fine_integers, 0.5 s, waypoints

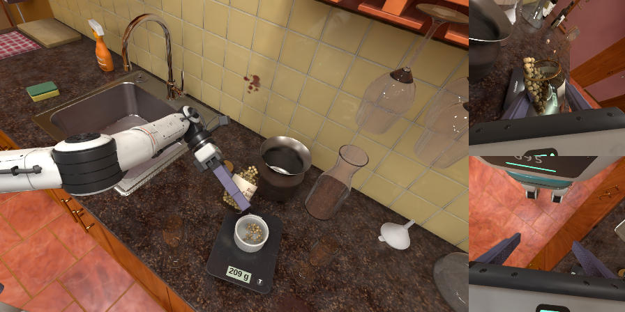R 300 54 304, 0 0 -100, 0 100 0, 128. L 624 419 122, 70 -57 -43, -9 -67 74, 70. Camera 565 48 677, 3 69 -73, 99 9 12
30029,5410,30358,0,-31413,-16,12800,62374,41853,12178,21236,2912,9275,6979

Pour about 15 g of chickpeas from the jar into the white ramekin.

30008,5400,30367,0,-31414,-10,12800,60297,52974,12066,22814,2686,12285,6571
